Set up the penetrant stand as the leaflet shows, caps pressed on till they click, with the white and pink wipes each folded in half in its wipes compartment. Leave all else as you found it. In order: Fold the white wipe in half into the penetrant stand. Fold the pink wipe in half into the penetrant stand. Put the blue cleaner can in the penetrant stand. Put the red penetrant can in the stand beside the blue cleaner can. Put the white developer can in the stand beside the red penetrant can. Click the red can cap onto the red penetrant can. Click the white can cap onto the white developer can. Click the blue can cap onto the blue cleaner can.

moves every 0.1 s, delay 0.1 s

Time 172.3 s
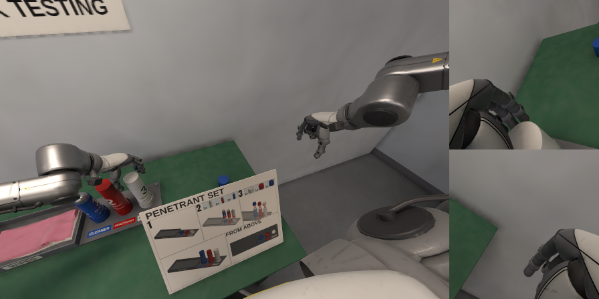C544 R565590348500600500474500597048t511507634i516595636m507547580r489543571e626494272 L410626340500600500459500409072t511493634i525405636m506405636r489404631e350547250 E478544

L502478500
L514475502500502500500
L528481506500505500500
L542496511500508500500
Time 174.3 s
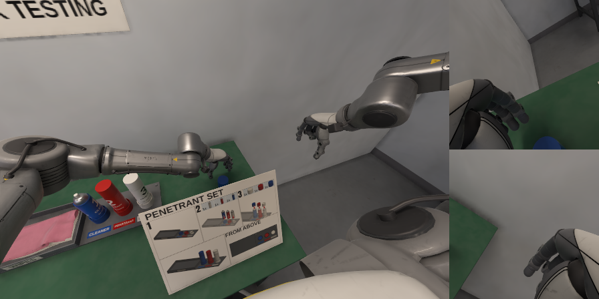C544 R565590348500600500474500597048t511507634i516595636m507547580r489543571e625494272 L492643362500600500419499441072t511493634i525405636m506405636r489404631e401563303 E478544

hold
L500501499
L502507501
L504515502
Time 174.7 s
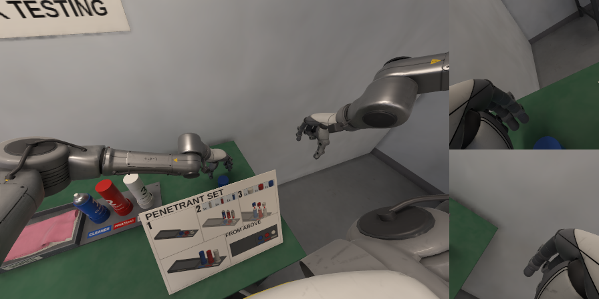C544 R565590348500600500474500597048t511507634i516595636m507547580r489543571e625495272 L493644362500600500420500441072t511493634i525405636m506405636r489404631e401564303 E478544

L505523502
L505528503e514517502
L504529502e514519501
L503526501t500498500m500502500r500502500
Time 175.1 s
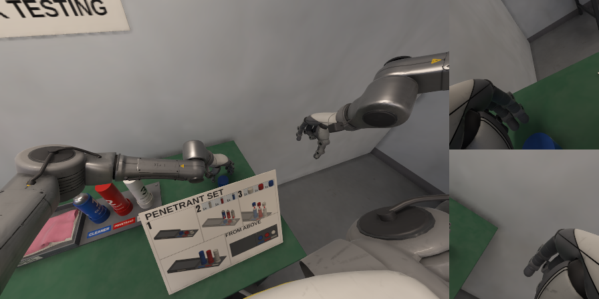C544 R565590348500600500474500597048t511507634i516595636m507547580r489543571e625494272 L495654364500600499420500441072t511493634i525405636m506405636r489404631e406569303 E478544

L501521499t501495500i500503500m500505500r500505500
L499517499
L499509498t501496500i500503500m500504500r500504500
L500502498i500503500
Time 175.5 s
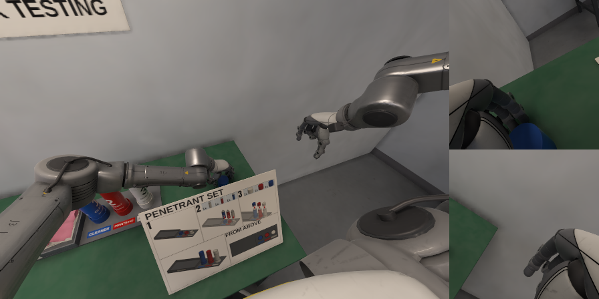C544 R565590348500600500474500597048t511507634i516595636m507547580r489543571e625494271 L495663364500600500420500441065t512489634i525407636m506409636r489409631e409577302 E478544

Lt500498500i499500500
Lt500493500i499503500m500503500
Lt500498500i500501500r500502500
Lt501496500i500503499m500505499r500505500
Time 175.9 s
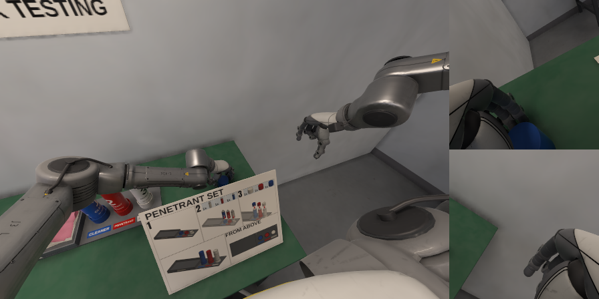C544 R565590348500600500474500597048t511507634i516595636m507547580r489543571e625494271 L496663364500600500420500441058t513485634i524409636m506411636r489410631e409578302 E478544

L499500499t501496500i500504500m500506500
Lt501496500i500505500r500505500
Lt501497500i500505500m500505500r500505500
Lt500497500i500505500m500506500r500505500
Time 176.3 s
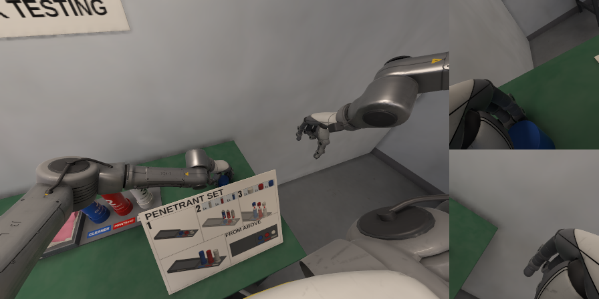C544 R565590348500600500474500597048t511507634i516595636m507547580r489543571e625494271 L495663364500600500420500440049t513481634i524414636m506417636r489415631e409578302 E478544

Lt500501500i500505500m500501500r499505500
Li500505500r499505500
Lt500495500i500502500m500503499r500505500
Lt502480497i500508499m500507498
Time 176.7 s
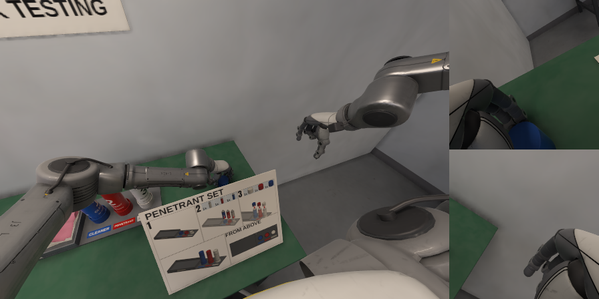C544 R565590348500600500474500597048t511507634i516595636m507547580r489543571e625494271 L495663364500600500420500441048t513483634i525419636m506419636r488422631e409578302 E478544

Lt503468492i499514497m500510497
Lt503466490i499517496m500511497
L500497498t503467490i498520495m500513496r500501500
L499487498t503469491m500514496r500502500
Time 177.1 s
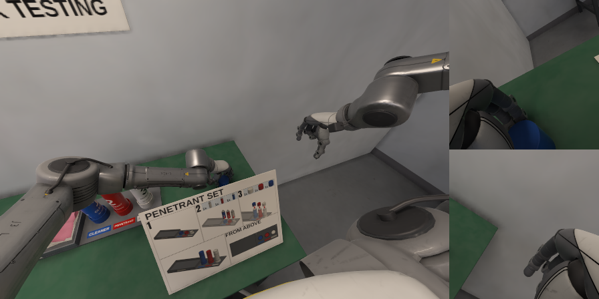C544 R565590348500600500474500597048t511507634i516595636m507547580r489543571e625494271 L495663364500600500420500440042t514477634i525418636m506420635r489424631e409578302 E478544

L497475498t502470491
L490461496500497500500t502469491
L482451493500493500500t503469491
L475446491500491500500t503469491e470469494
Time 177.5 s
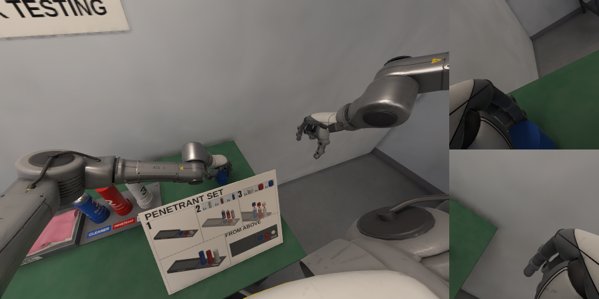C544 R565590348500600500474500597048t511507634i516595636m507547580r489543571e625494271 L493651363500600500422500438041t514477634i525419635m506421635r489426631e404572302 E478544

L471445489500490500500t503469491e468464491
L469445489499489500500t502469491
L467447488499488500500t502469491
L462452486499486500500t502469491
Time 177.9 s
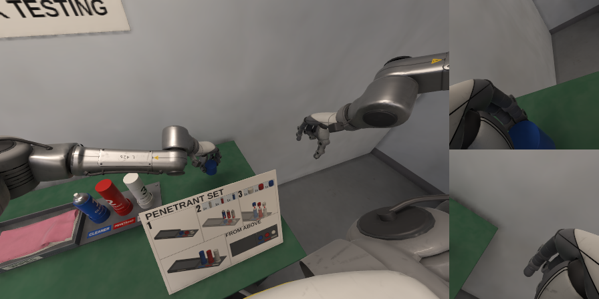C544 R565590348500600500474500597048t511507634i516595636m507547580r489543571e625494272 L481628359500600501432501426041t514477634i525419635m506421635r489426631e390559298 E478544

L455459484499484500500t502469491
L448469483499481501500t502469491e465479472
L444478481499479501500t502469491e464484468
L441488480499478500500t502469491e465493464
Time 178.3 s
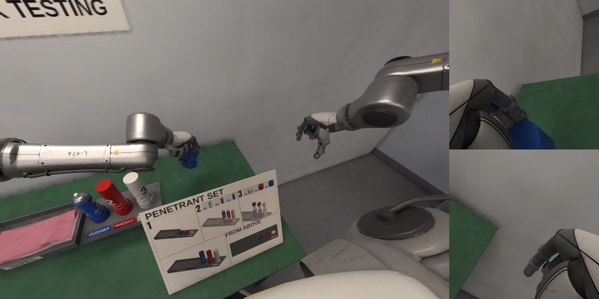C544 R565590348500600500474500597048t511507634i516595636m507547580r489543571e625494272 L461612353500600501453501412041t514477634i525419635m506421635r489426631e375548287 E478544

L440495480499478500500t502469491e469497463
L439499480499478501500t502469491e471497462
L439500480499477501500t502469491e473499461
L439501479499477500500t502469491e475498459
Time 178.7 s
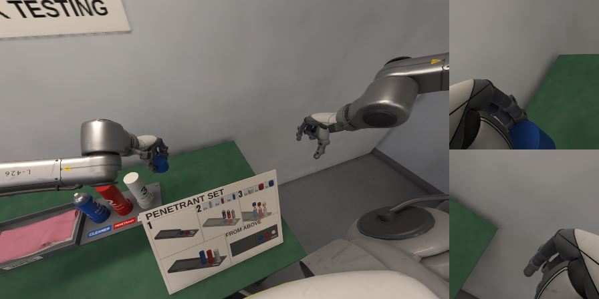C544 R565590348500600500474500597048t511507634i516595636m507547580r489543571e626494272 L436610345500600500484501401041t514477634i525419635m506421635r489426631e360546270 E478544

L439500479500477500500t502469491e480496460
L438501479500477501500t502469491e483496461
L438500480499478501500t502469491e484494461
L439500480499478500500t502469491e488492463
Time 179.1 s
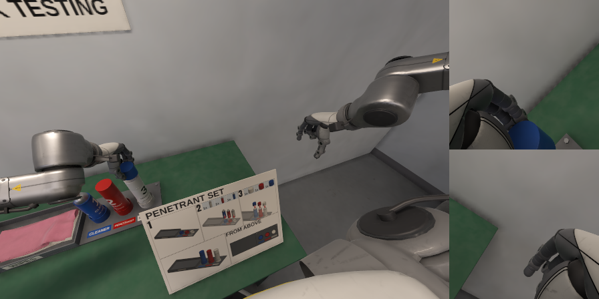C544 R565590348500600500474500597048t511507634i516595636m507547580r489543571e626494272 L410610337500600501518501402041t514477634i525419635m506421635r489426631e351545252 E478544

L440501480499477501500t502469491
L443502481499478501500t502469491
L447500482500480501500t502469491
L459500486500485501500t502469491
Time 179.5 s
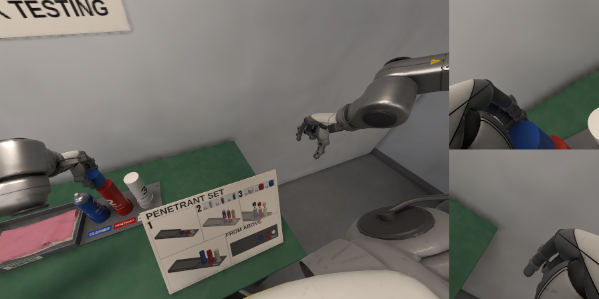C544 R565590348500600500474500597048t511507634i516595636m507547580r489543571e626495272 L385610329501600500548500412041t514477634i525419635m506421635r489426631e346543236 E478544

L472500490500490500500t502469491
L486500495500495500500t502469491
Lt502469491
L500499499t502469491
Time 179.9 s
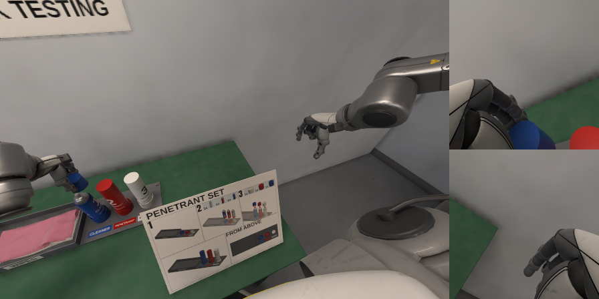C544 R565590348500600500474500597048t511507634i516595636m507547580r489543571e626495272 L375611326501600501559500419041t514477634i525419635m506421635r489426631e345542229 E478544

Lt502469491
L499500498t502469491
L492505495t502469491
L485511491t502469491
